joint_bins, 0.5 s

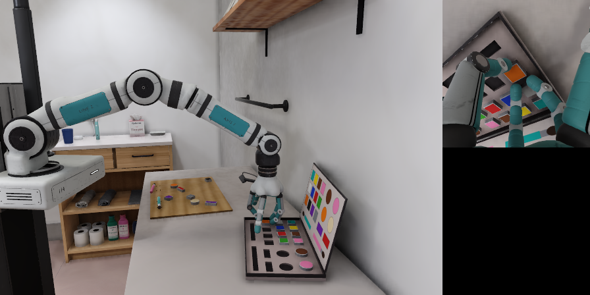R joints -13 62 59 0 59 9, 739 155 30, 0 0 -100, 100 6 0, 30, tips 0 -23 146, 110 -36 132, 14 19 147, -14 18 147, -109 -35 132. Torso joints 663. Base. Camera 717 -851 474, -12 97 -20, 99 12 -2

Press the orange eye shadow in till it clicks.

128 124 130 128 130 128 12 128 134 128 128 128 128 124 123 128 131 123 128 128 128 128 128 128 128 128
